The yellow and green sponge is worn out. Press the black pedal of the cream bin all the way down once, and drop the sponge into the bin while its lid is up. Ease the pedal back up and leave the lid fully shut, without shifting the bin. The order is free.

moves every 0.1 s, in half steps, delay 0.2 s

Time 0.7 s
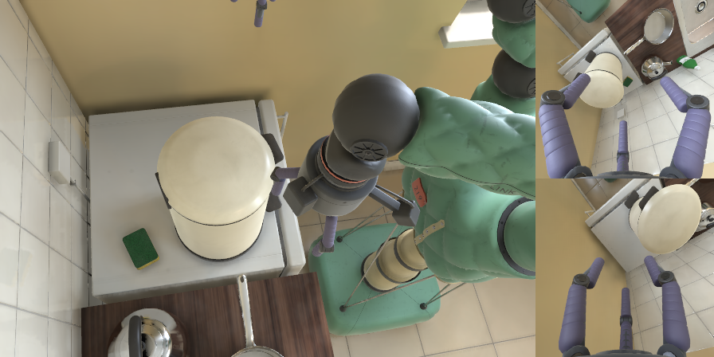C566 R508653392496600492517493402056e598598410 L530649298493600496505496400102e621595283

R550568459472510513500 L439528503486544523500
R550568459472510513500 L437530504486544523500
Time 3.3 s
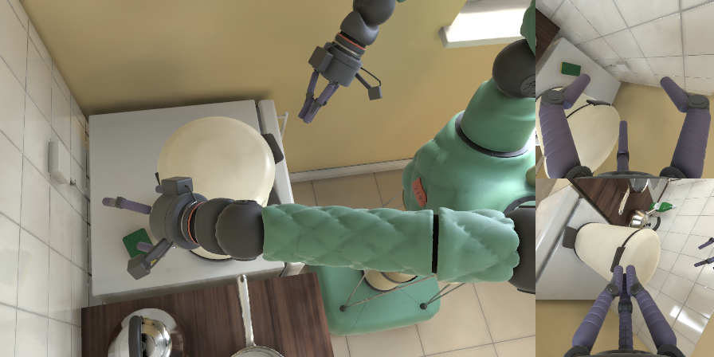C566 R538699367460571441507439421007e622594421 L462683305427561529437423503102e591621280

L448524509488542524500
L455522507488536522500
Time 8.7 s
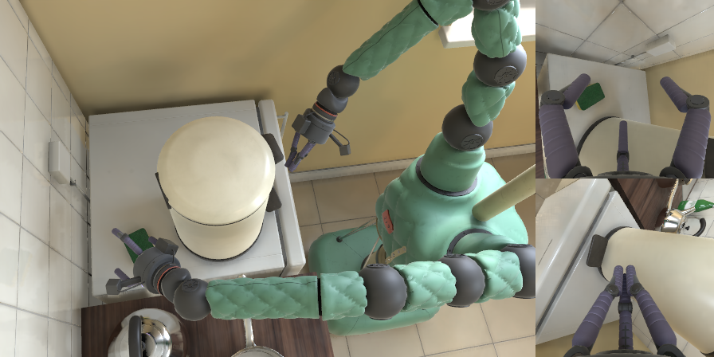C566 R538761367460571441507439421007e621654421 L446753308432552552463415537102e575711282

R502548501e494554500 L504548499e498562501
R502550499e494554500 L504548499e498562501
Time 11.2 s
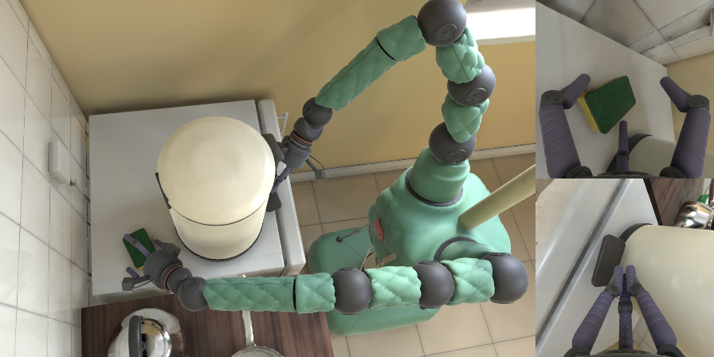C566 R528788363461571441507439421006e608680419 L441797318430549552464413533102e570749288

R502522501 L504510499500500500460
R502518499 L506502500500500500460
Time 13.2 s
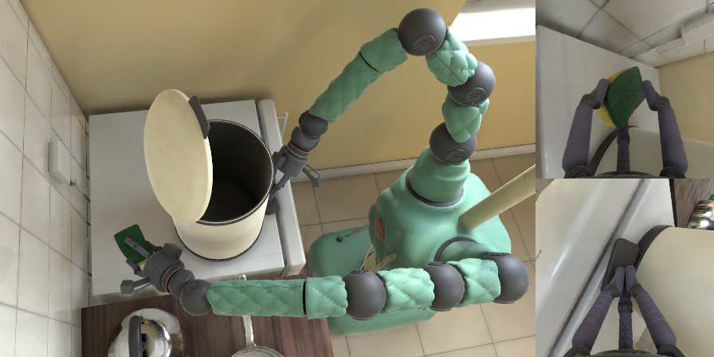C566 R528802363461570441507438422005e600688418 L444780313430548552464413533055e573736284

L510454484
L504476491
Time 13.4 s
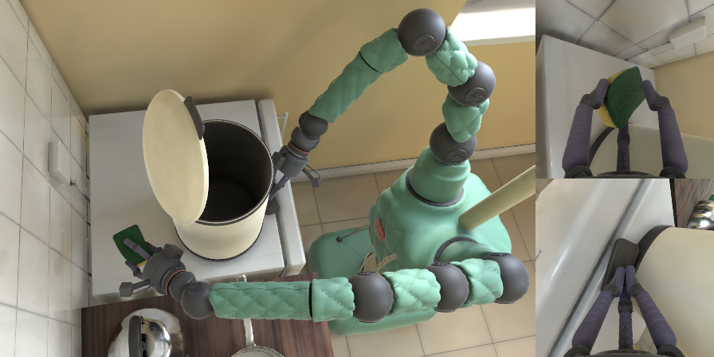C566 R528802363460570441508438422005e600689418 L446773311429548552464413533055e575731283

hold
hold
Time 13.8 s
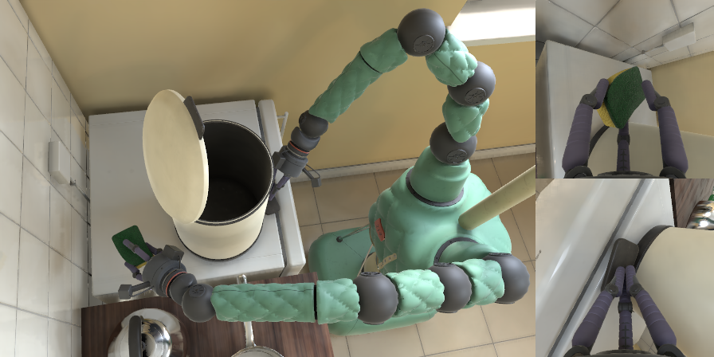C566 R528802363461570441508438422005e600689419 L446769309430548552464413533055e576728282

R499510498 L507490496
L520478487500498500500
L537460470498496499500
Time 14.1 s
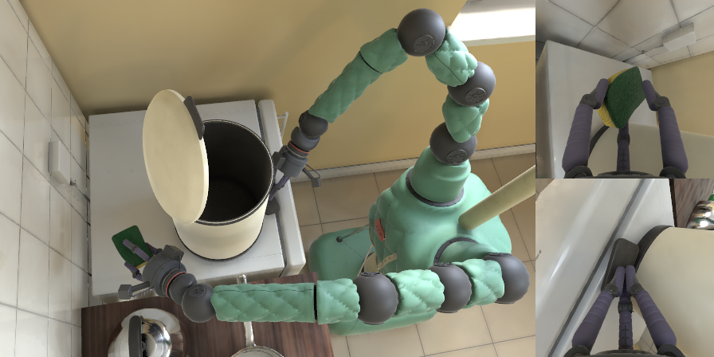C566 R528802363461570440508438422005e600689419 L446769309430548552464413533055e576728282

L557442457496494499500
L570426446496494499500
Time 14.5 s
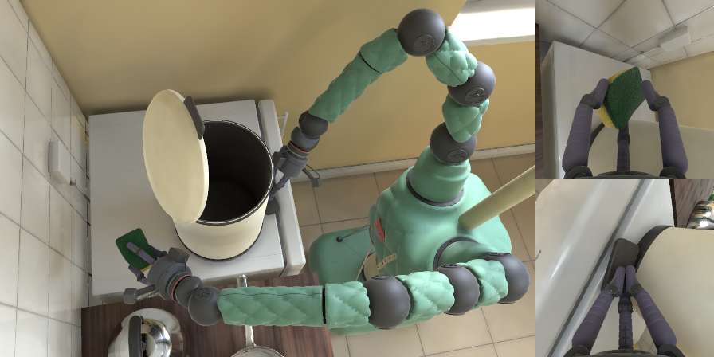C566 R528802363460570441508438422005e600689419 L451764305429549550463413533055e580718278

L590408433494494498500
L591408435494492498500
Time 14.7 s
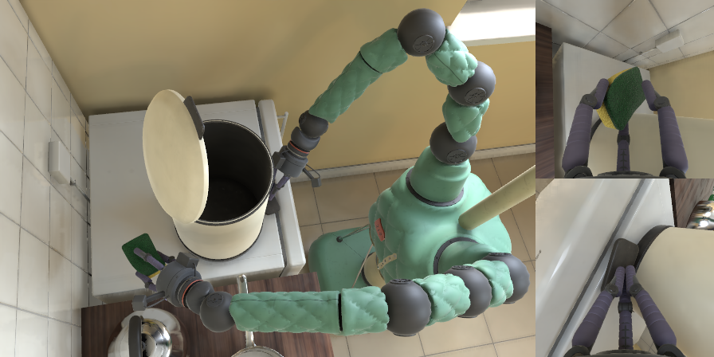C566 R528802363460570441508438422005e600689419 L457758301428549548463413533055e587709275

L592406439494492498500
L596406451492492498500
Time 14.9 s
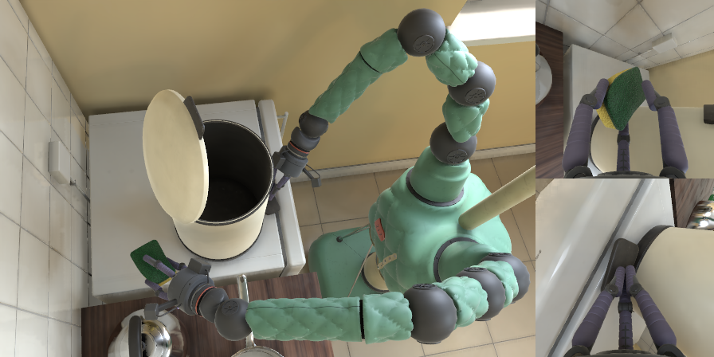C566 R529802363460570441508438422005e600689419 L464750295427550546463414534055e594700271

L599404462492490498500
L603404479492488498500
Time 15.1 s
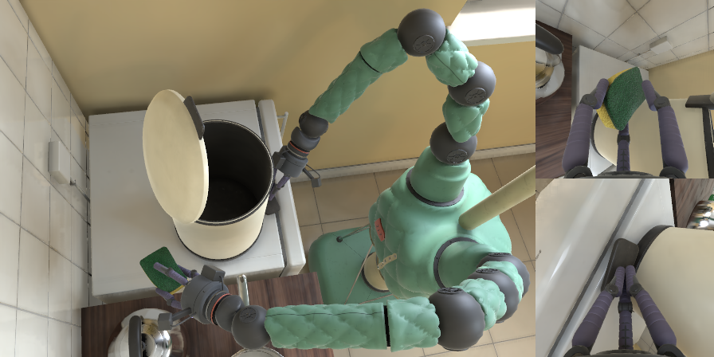C566 R528802363460570441508438422005e600689419 L472743290425551543462414534055e602693269

L606404497490488499500
L608406516490486499500
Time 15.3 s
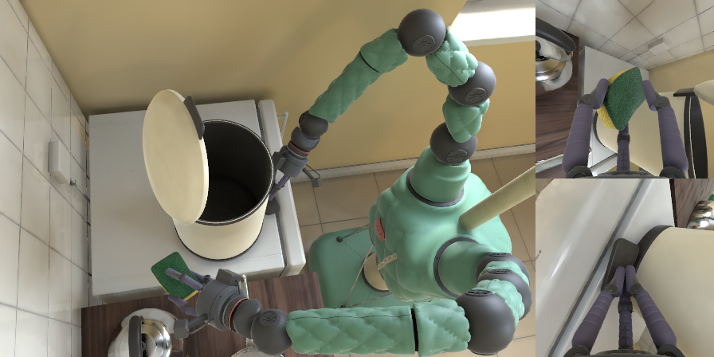C566 R529802363460570441508438422005e600689419 L480735286425552540461415535055e611686267

L607412532488486499500
L603416550488486499500
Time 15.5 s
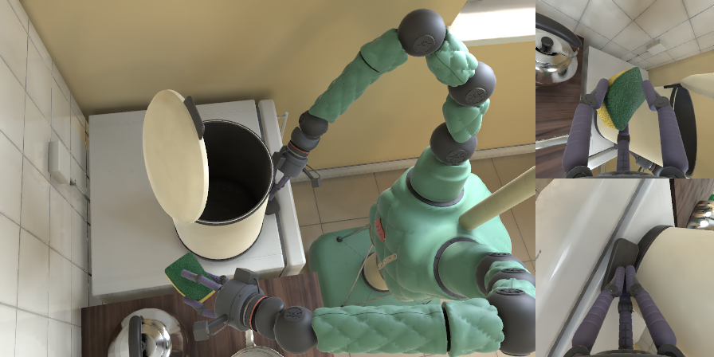C566 R529802363460570441508438422005e600689419 L488728285423553536459416535055e621680268

L597420563488484499500
L585426580490484499500
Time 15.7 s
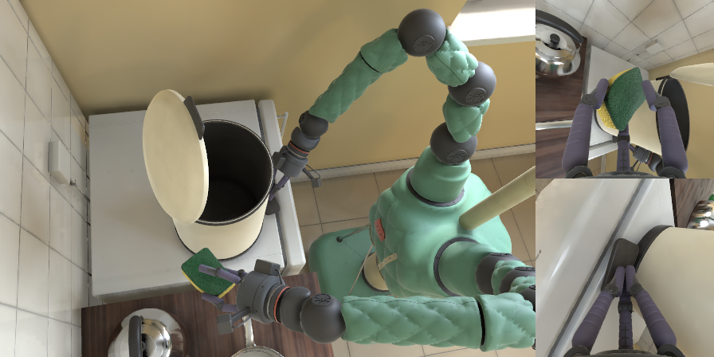C566 R529802363460570441508438422005e600689418 L497721287422554531458417536055e631674269

L567432598490484497500
L541444614490486497500
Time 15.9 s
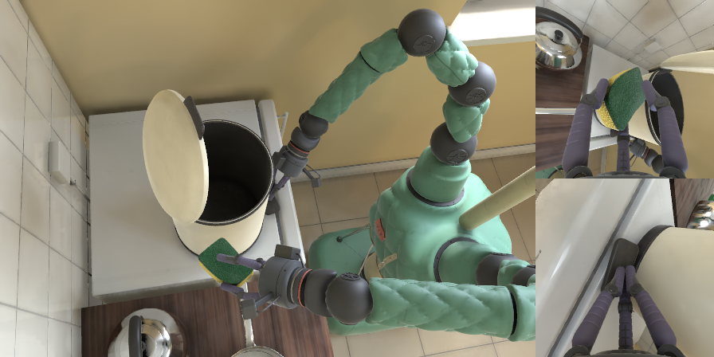C566 R529802363460570441508438422005e600689418 L505714292421555526456418538055e640671271

L511458625490486499500
L481474629492488500500
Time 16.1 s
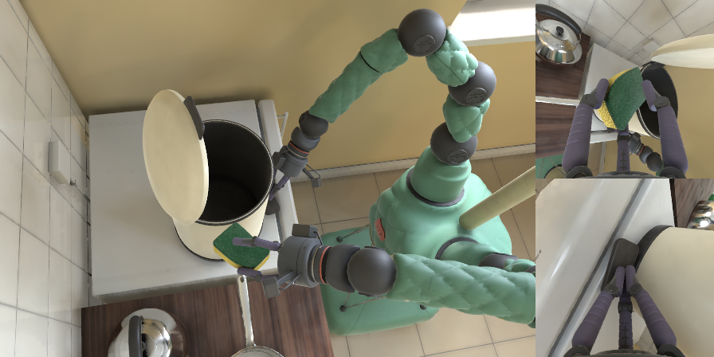C566 R529802363460570441508438422005e600689418 L512709299420556521454420538055e646668273

L458488630494490500500
L447498625496492501500
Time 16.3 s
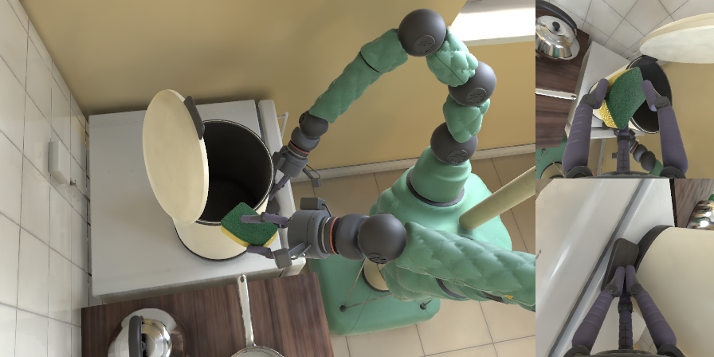C566 R529802363460570441508438422005e600689418 L514705309419557516452421538055e647668276

L443500615496494501500
L449502600498494501500
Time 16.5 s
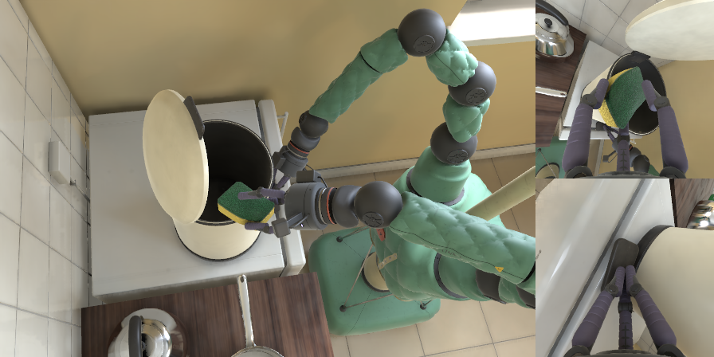C566 R528802363460570441508438422005e600689418 L511703320419557512451422539055e641668280

L455502585498496501500
L466502568498496501500
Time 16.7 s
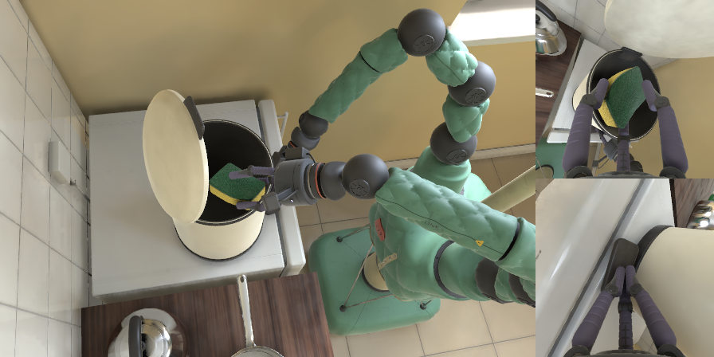C566 R528802363460570441508438422005e600689418 L506704330419558510450423539055e635668286

L474500551
L483500533499498502540
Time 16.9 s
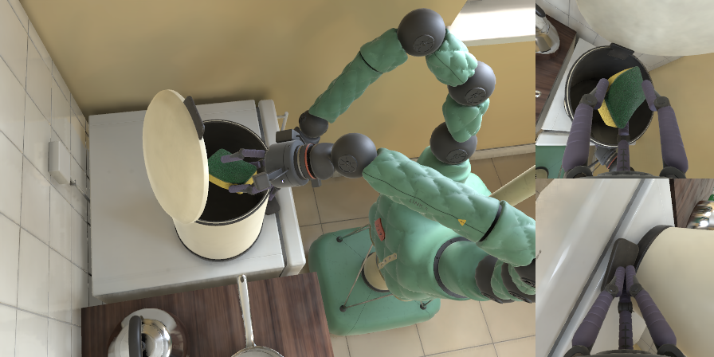C566 R528802363460570441508438422005e600689418 L502704338419558508449423538055e629670292

L492498516499500502540
L497498505500500500540
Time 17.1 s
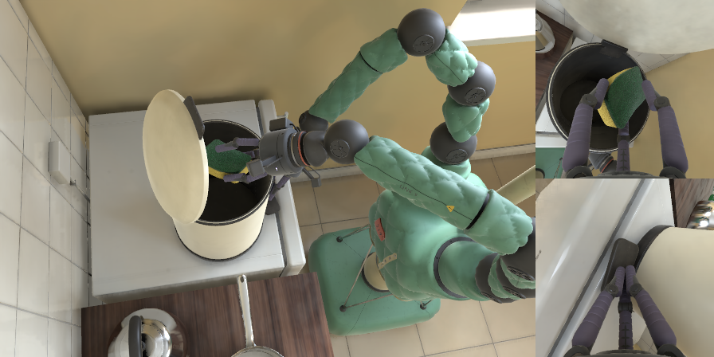C566 R528802363460570441508438422005e600689418 L500704343419558507449423539055e625671296

L500498500500500500540
L501498498500500500540
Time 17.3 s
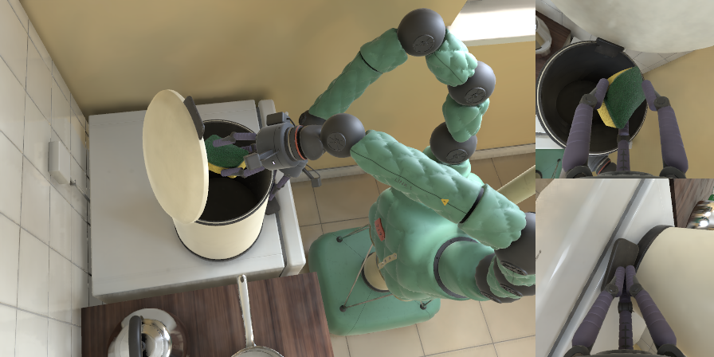C566 R528802363460570441508438422005e600689418 L499704345418557506449423538055e624672297

L501498498500500500536
hold
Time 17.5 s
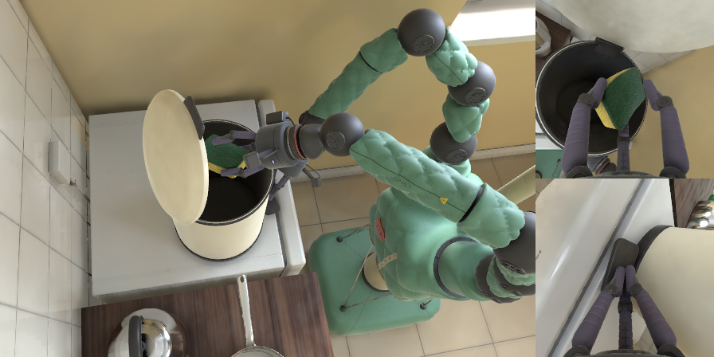C566 R528802363460570441508438422005e600689418 L498704345418557506449423539066e624672297

hold
hold
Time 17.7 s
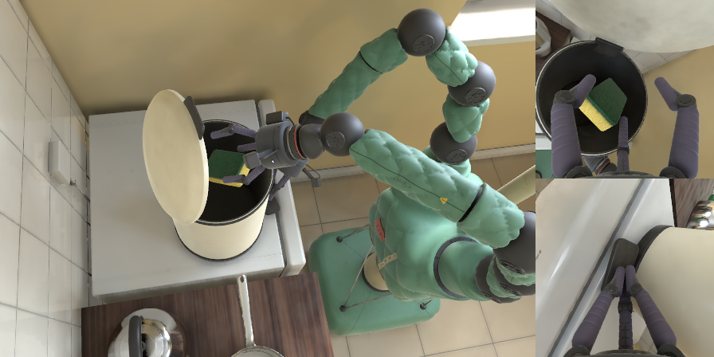C566 R528802363460570441508438422005e600689418 L498704345418557506449423539095e624672297

hold
hold
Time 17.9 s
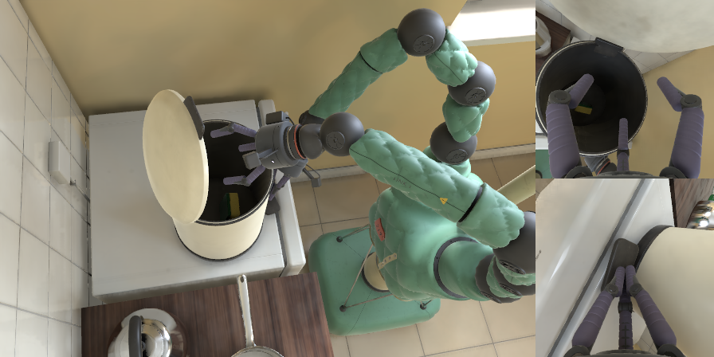C566 R528802363460570441508438422005e600689418 L498704345418557506449423539095e624672298

hold
hold
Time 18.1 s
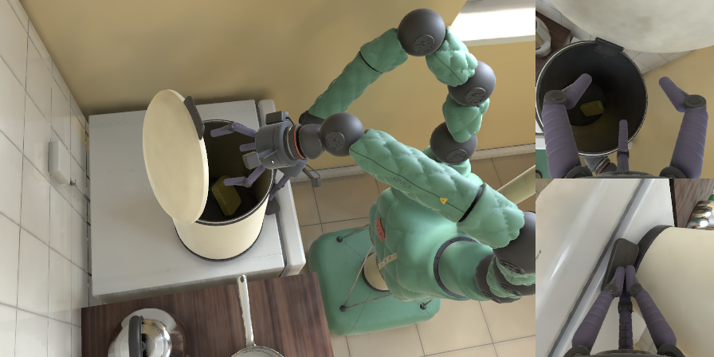C566 R528802363460570441508438422005e600689418 L498704345418557506449423539102e624672298

hold
hold
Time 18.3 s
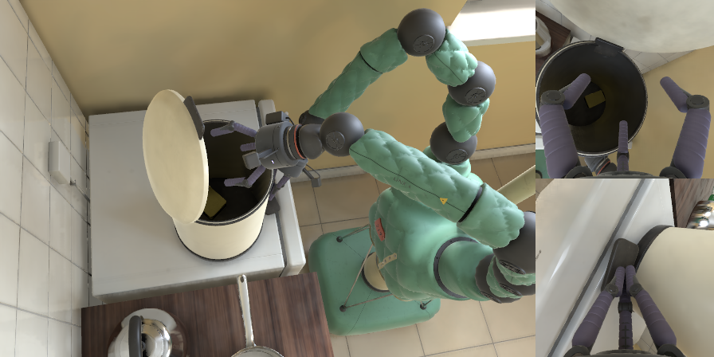C566 R528802363460570441508438422005e600689418 L498704345418557506449423539102e624672297

hold
L499498498
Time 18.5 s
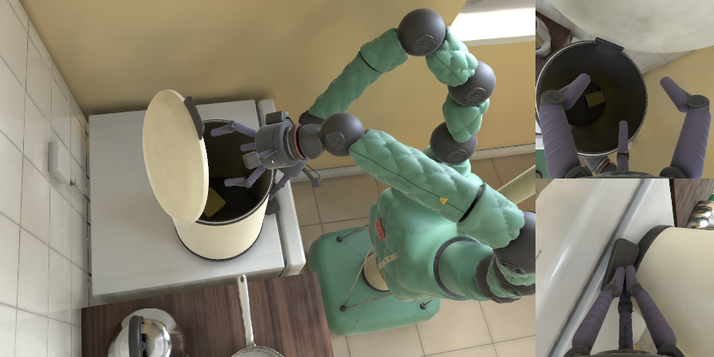C566 R528802363460570441508438422005e600689418 L498704345418557506449423539102e624672297

hold
hold
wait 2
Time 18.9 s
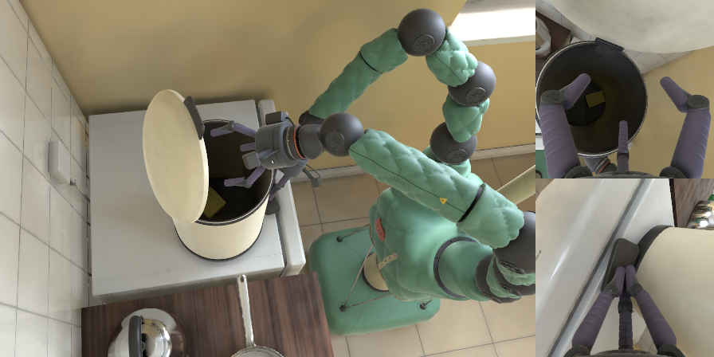C566 R528802363460570441508438422005e600689418 L498704345418557506449423539102e623672298

L519496497
L540494496
L570490493
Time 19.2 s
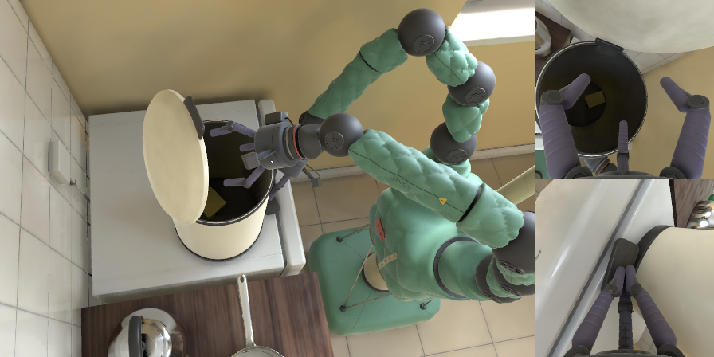C566 R528802363460570441508438422005e600689418 L498704345418557506449423539102e623672298

L591488491
R499504498 L610486490
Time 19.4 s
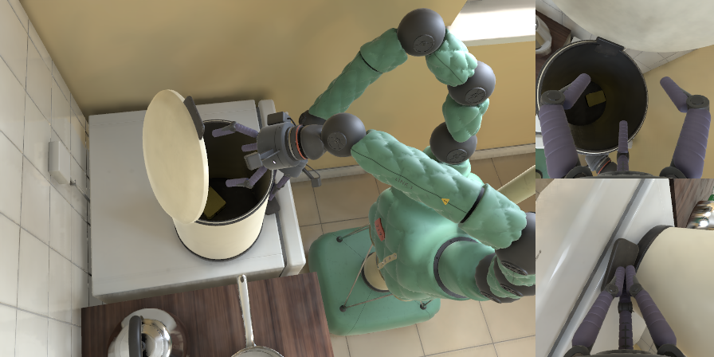C566 R528802363461570440508438422005e600689418 L500704345418557506449423539102e625671297

R499500498 L621486488
R499494498 L627488488
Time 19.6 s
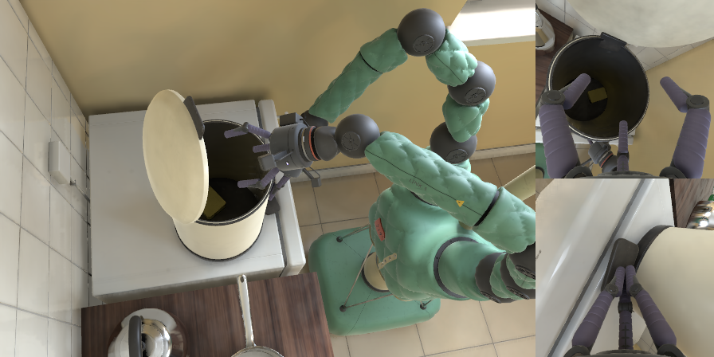C566 R528802363460570440508438422005e600689418 L507704344418557506449423539102e631669294

R499488498 L629486488
R501484498502500501500 L629486488
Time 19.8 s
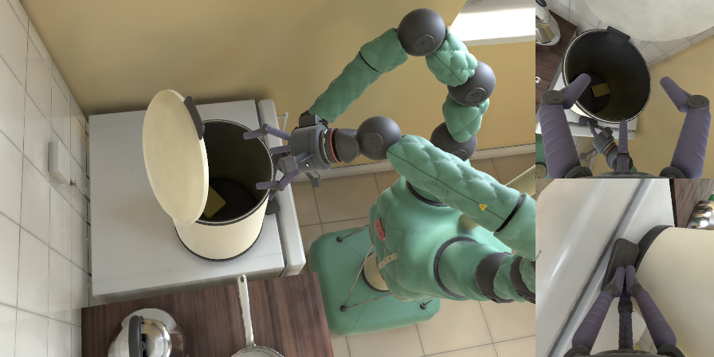C566 R528802363461570441507438422005e600689418 L516703343418557506449423539102e638667290

R502482501 L623486489
R502482501 L612488490
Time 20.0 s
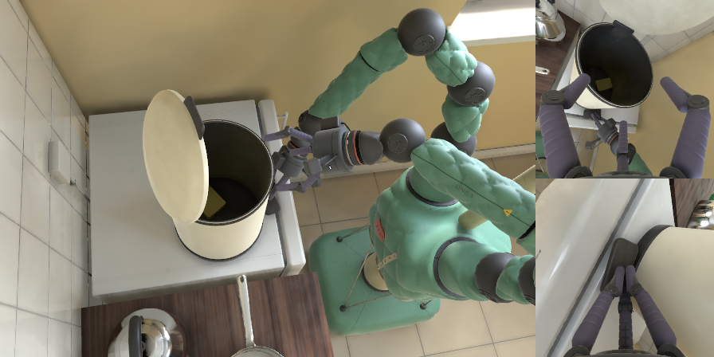C566 R528802363461571441507438422006e600688418 L526702342418557506450423539102e647666286

R502482501 L597490492
R501484498 L578492494
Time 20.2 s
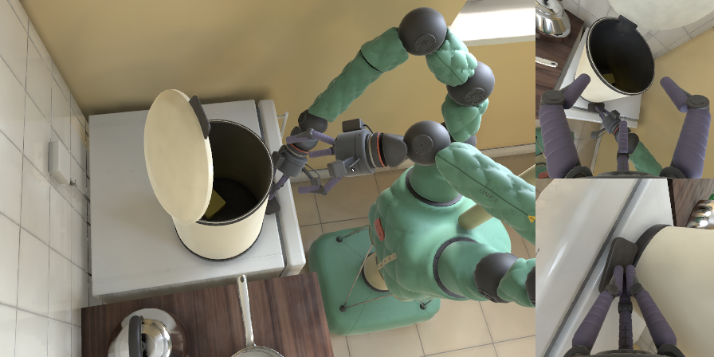C566 R528801363461571441507439421006e601687418 L537701342418557506449423539102e654666282

R501486498 L559494495
R502488499 L538494496
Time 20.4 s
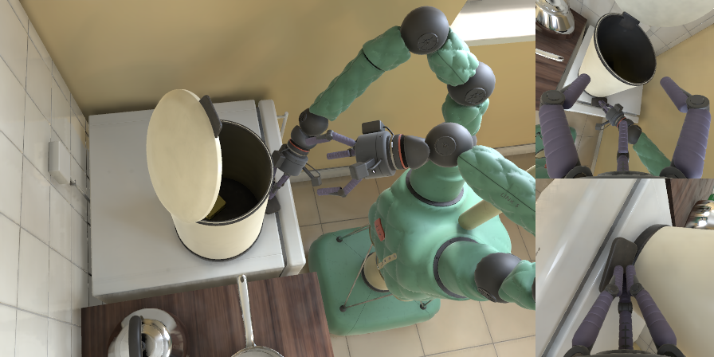C566 R528799363461571441507439421006e601687418 L545700341418557506449423538102e660666278

R502488499
R502488499
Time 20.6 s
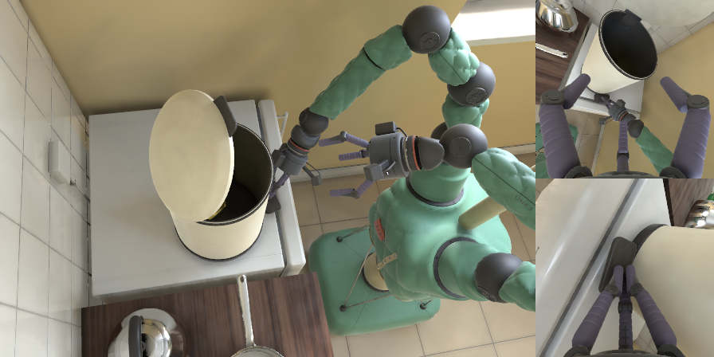C566 R528798363461571441507439421006e602686418 L550700340418557506449423539102e663667276

hold
R502492501
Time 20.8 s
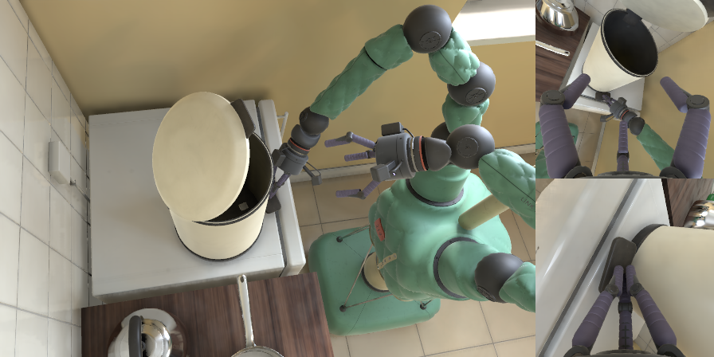C566 R528798363461571441507439421006e602686418 L552700340418557506449423539102e664667275

hold
R500496500
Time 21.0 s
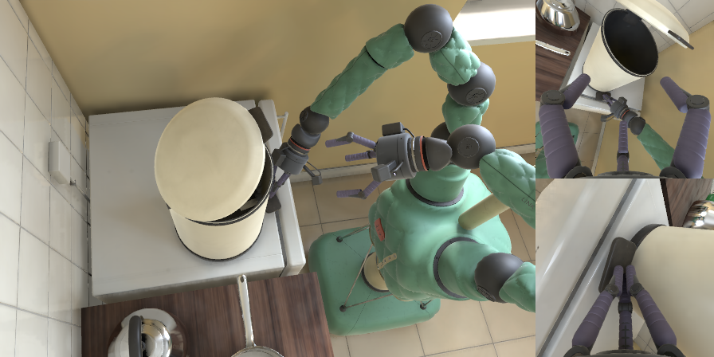C566 R528797363461571441507439421006e603685418 L553699340418557506449423539102e664667275

hold
hold
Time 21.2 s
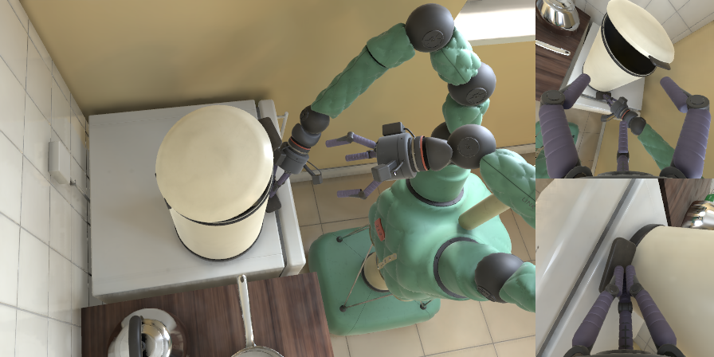C566 R528796363461571441507439421006e603685418 L553699340418557506449423539102e664667275

hold
R499502498
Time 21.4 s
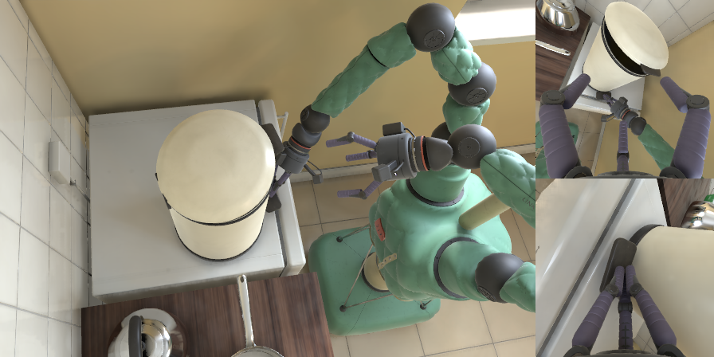C566 R528796363461571441507439421005e603684419 L553699340418557506449423539102e664667275

hold
hold
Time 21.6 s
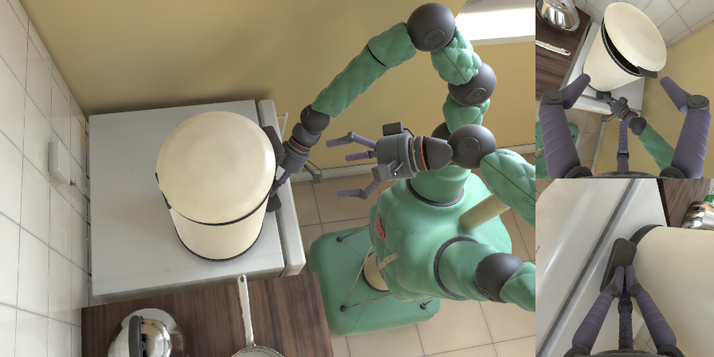C566 R529796363461571441507439421005e603684419 L553699340418557506449423539102e664667275

hold
hold
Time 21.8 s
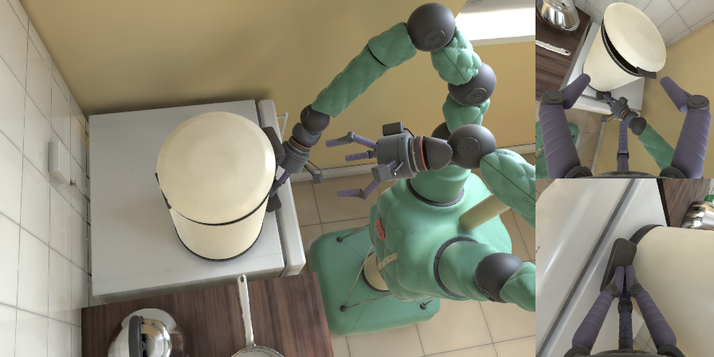C566 R529796363461571441507439421005e603684419 L553699340418557506449423539102e664667275

R498502499
hold
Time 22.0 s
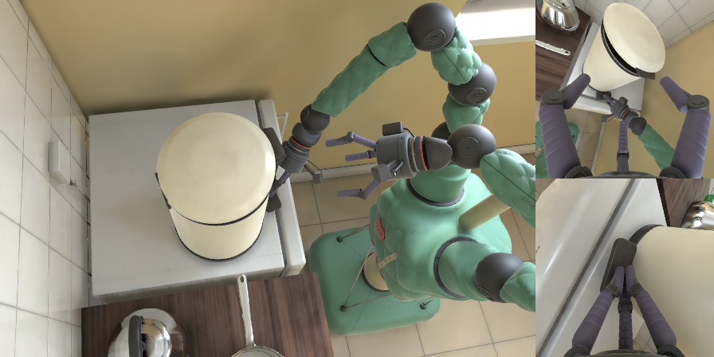C566 R529795363461571441507439421005e603684419 L553699340418557506449423539102e664667275

hold
hold
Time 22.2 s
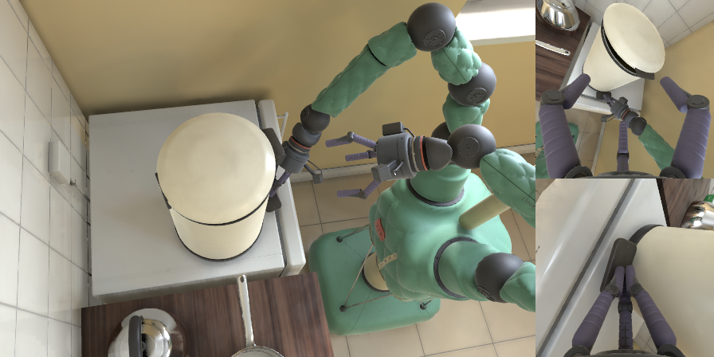C566 R529795363461571441507439421005e603684419 L553699340418557506449423539102e664667275

hold
hold
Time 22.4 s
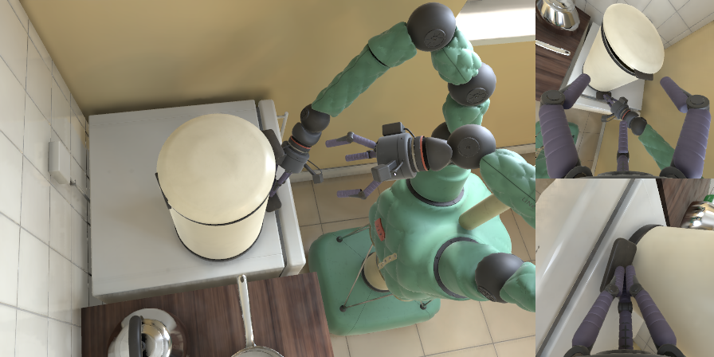C566 R529795363461571441507439421005e603684419 L553699340418557506449423539102e664667275

hold
R499502498
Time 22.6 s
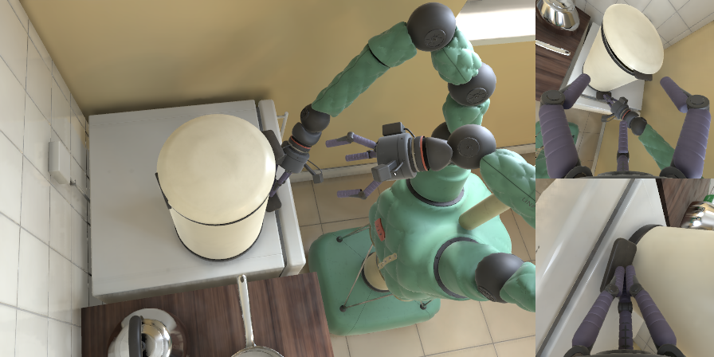C566 R529795363461571441507439421005e603684419 L553699340418557506449423539102e664667275

hold
hold
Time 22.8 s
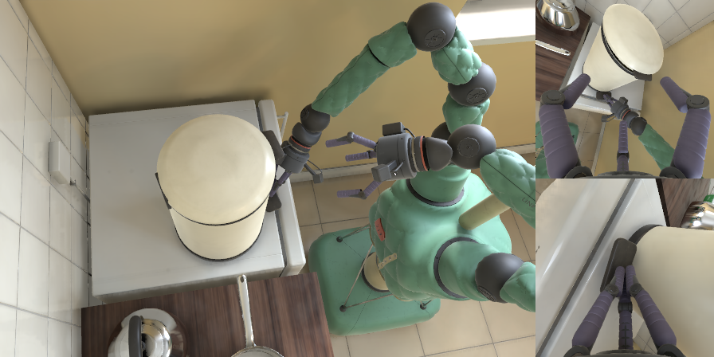C566 R529795363461571441507438421005e603684419 L553699340418557506449423539102e664667275

R499502498
R499500498
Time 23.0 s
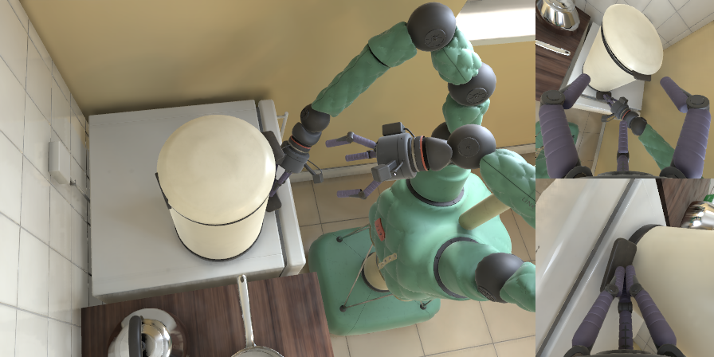C566 R528795363461571441507439421005e603684419 L553699340418557506449423539102e664667275

R499498498
R499496498
